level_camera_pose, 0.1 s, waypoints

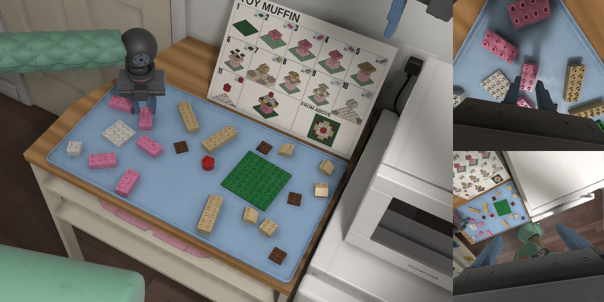R 315 498 579, 0 100 0, 79 0 -62, 110. L -158 1027 910, 0 100 1, 100 0 4, 31. Camera 1079, 4 79 61, 100 -5 0
R579625395500600500579500438110 L460757478500600501600500504031

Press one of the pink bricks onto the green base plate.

R579625395500600500579500439110 L460758478
